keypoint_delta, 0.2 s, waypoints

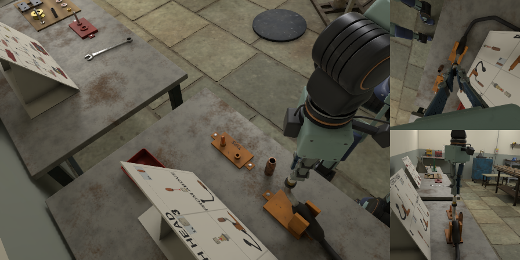R 163 486 235, 2 100 0, -19 1 -98, 10. Camera 699, -7 82 57, 100 8 0

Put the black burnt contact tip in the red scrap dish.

R499497502490500487513500509
